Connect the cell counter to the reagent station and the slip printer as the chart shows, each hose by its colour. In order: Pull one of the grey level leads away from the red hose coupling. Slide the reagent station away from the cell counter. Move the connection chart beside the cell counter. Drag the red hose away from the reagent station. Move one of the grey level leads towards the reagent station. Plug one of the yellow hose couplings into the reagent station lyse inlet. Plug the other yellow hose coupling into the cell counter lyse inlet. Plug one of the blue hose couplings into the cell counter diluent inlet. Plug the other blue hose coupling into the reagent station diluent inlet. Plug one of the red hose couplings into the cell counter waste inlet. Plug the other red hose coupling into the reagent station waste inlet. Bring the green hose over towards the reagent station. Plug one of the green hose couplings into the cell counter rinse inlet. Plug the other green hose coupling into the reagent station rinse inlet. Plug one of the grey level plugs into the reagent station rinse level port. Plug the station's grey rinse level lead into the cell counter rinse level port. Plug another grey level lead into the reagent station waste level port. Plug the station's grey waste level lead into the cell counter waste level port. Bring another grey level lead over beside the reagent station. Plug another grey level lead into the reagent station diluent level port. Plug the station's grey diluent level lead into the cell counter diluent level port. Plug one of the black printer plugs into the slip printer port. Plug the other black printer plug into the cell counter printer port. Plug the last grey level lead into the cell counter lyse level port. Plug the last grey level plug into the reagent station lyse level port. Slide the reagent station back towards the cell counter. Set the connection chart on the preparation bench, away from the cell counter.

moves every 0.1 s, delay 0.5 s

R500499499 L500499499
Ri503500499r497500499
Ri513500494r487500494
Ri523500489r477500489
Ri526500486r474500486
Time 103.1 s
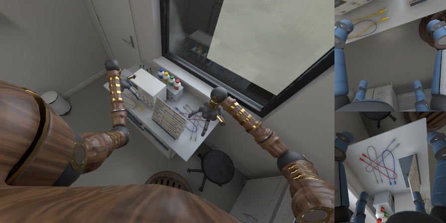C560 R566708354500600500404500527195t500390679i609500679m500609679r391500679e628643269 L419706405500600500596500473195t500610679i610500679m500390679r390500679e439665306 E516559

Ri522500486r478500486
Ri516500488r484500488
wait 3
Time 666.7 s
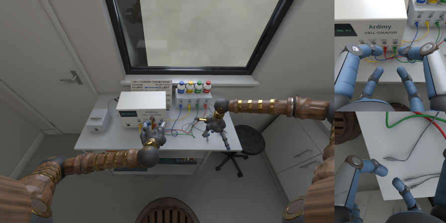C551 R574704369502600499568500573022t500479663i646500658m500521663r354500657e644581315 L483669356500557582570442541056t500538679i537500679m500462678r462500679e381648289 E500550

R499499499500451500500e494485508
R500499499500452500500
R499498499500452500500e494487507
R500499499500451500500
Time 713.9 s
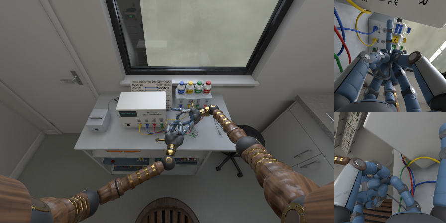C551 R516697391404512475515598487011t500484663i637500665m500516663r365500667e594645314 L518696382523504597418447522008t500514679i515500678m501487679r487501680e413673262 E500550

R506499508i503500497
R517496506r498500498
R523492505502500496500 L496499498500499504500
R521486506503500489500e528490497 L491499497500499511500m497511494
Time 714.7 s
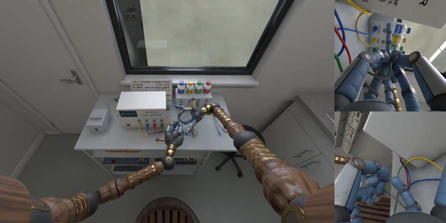C551 R522696396404514475517598488012t500484663i646500658m500516663r356500659e593641318 L517696382522505597419445521008t500514679i515500678m500487679r487501680e413673262 E500550

R493481502505500483500 L489500497499500518500t500489494i487501493r517499490e493497503
R492481502505500483500 L489500497499500517500m497515491
R491483502505500483500 L490500497499501517500
R490484502505500483500e509474515 L491499497499501518500
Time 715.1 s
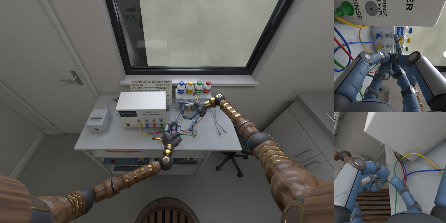C551 R526688398411539477541591495012t500484663i646500658m500516663r356500660e608637314 L512696381519511597436426521008t500514679i515500678m500487679r487501680e407671265 E500550

R490484503505499483500 L490499497499501518500
R490485503505499483500 L491499497499501517500
R488485503505500483500 L491500498499501517500e495496507
R487485503505500483500 L491500497499501518500e496496507
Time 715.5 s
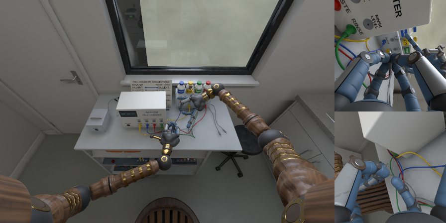C551 R523682400424562481563578501012t500484663i646500658m500516663r356500660e615630316 L507697380517517597459412523007t500514679i514500678m500487679r488501679e403669267 E500550

R488485504505500483500 L491500497498502518500i486500492m500515491e495495509
R488487503504499483500 L491500497498502517500e494495510
R487486504504499483500 L490500498498502517500e494494511
R486486504505500482500 L491500498498502517500e495493511
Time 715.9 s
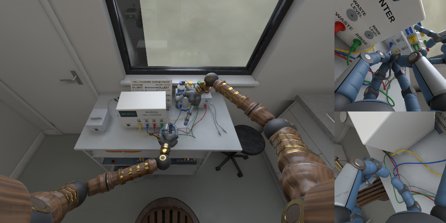C551 R520676402443581486581559507012t500484663i646500658m500516663r356500660e617618323 L504697379513523597484404525007t500514679i514500678m500487679r488501679e400666270 E500550

R485485505505500482500 L491500497498503517500e495493511
R484485505505499483500 L491500497498503517500
R480481508504499485500 L491501498497503517500
R475477511503500488500e457471522 L490501498497503518500
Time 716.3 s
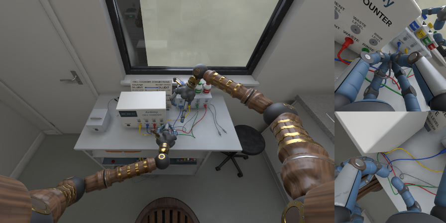C551 R515671404465593492593535511012t500484663i646500658m500516663r356500660e611604334 L500697378509528595511404527007t500514679i514500678m501487679r488501679e397664274 E500550

R468475514502500493500e455474519 L490502498497503517500
R463475517501500497500 L490503499497504517500
R465491517 L490504500497504517500
R473518513 L491506502497504517500e499493514
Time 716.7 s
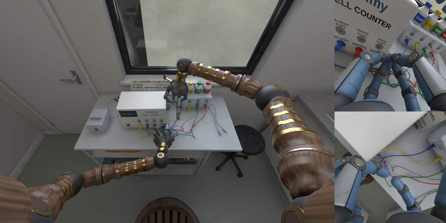C551 R509664407490599498599510513012t500484663i646500658m500516663r356500660e598591344 L496698378505534594537412530007t500514679i514500678m501487679r488501679e394660280 E500550

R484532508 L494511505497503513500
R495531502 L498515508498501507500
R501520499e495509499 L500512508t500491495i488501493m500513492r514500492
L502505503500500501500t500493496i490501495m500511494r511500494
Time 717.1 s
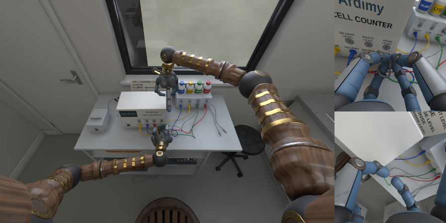C551 R495656415497600499599503512012t500484663i646500657m500516663r356500660e579583350 L491700377501539592560426530007t500514679i514500678m501487679r488501679e392656286 E500550

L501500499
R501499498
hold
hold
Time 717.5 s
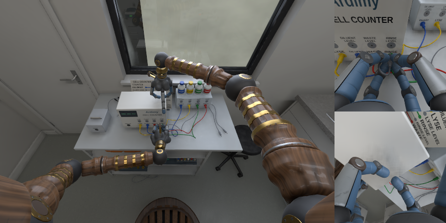C551 R490668417497600499599503513012t500484663i646500657m500516663r356500660e573588350 L489706380498541591570435531006t500514679i515499678m500487679r488500679e393655289 E500550

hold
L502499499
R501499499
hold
